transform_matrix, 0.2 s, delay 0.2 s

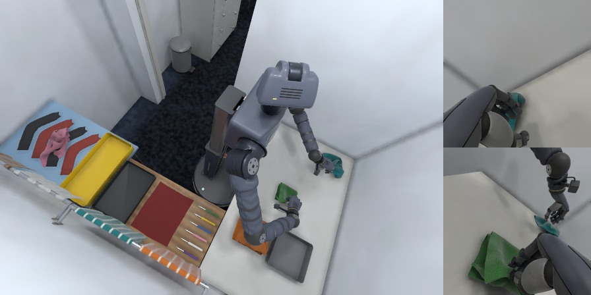R 454 -66 852, 1 20 -98, 4 98 20, 0, tips 17 38 124, 22 52 126, 4 48 125, -13 47 122, -27 49 109. L 574 232 888, 24 8 -97, -92 -31 -26, 28, tips 15 -25 125, 21 -69 125, 4 -68 125, -12 -68 122, -27 -71 109. Base. Camera 48 -497 2085, -10 38 -92, 85 51 12
right matrix: -0.999 0.041 0.010 0.454 0.042 0.978 0.203 -0.066 -0.002 0.204 -0.979 0.852; gripper: 0.000; thumb: 0.017 0.038 0.124; index: 0.022 0.052 0.126; middle: 0.004 0.048 0.125; ring: -0.013 0.047 0.122; little: -0.027 0.049 0.109
left matrix: 0.320 -0.916 0.244 0.574 -0.948 -0.309 0.081 0.232 0.001 -0.257 -0.966 0.888; gripper: 0.028; thumb: 0.015 -0.025 0.125; index: 0.021 -0.069 0.125; middle: 0.004 -0.068 0.125; ring: -0.012 -0.068 0.122; little: -0.027 -0.071 0.109
base: 0.000 0.000 0.000

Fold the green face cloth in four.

right matrix: -1.000 0.015 0.001 0.454 0.015 0.987 0.161 -0.049 0.002 0.161 -0.987 0.872; thumb: 0.021 0.081 0.097; index: 0.018 0.023 0.111; middle: 0.005 0.036 0.118
left matrix: 0.320 -0.916 0.244 0.574 -0.948 -0.309 0.081 0.232 0.001 -0.257 -0.966 0.887; thumb: 0.015 -0.025 0.124; index: 0.021 -0.068 0.125; ring: -0.013 -0.068 0.122; little: -0.028 -0.070 0.109
